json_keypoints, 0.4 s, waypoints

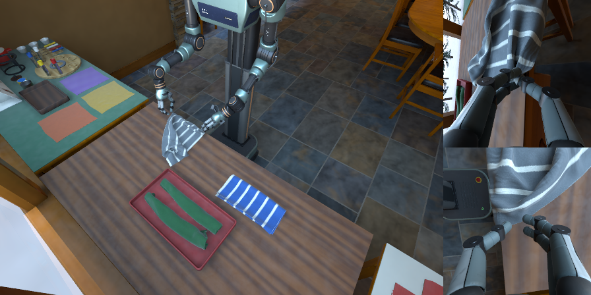R 397 -164 828, 11 28 -95, 99 0 11, 18, tips 0 -18 146, 12 17 147, -12 18 147. L 365 85 804, 62 -48 -62, -71 1 -71, 0, tips 0 4 145, 12 -1 146, -12 -1 147. Base. Camera 983 690 1724, -49 -38 -78, -61 79 0
{"right": {"points": [384.3, -197.7, 942.2, 378.3, -164.4, 825.5, 416.2, -164.5, 829.8], "thumb": [0.0, -17.8, 145.5], "index": [11.5, 17.1, 146.8], "middle": [-11.5, 17.7, 146.9]}, "left": {"points": [290.3, 142.3, 878.9, 357.8, 85.3, 797.0, 371.9, 85.2, 811.2], "thumb": [0.0, 4.4, 145.4], "index": [11.5, -1.0, 146.3], "middle": [-11.5, -1.0, 146.5]}, "base": [0.0, 0.0, 0.000]}

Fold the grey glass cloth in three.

{"right": {"points": [385.7, -198.0, 941.8, 379.1, -164.6, 825.1, 417.3, -164.7, 829.3], "thumb": [0.0, -17.7, 145.4], "index": [11.5, 17.5, 146.9], "middle": [-11.5, 17.8, 146.7]}, "left": {"points": [291.7, 142.2, 878.4, 359.2, 85.2, 796.4, 373.3, 85.1, 810.6], "thumb": [0.0, -17.2, 132.5], "index": [11.5, 15.4, 137.5], "middle": [-11.5, 14.5, 137.9]}, "base": [0.0, 0.1, 0.000]}
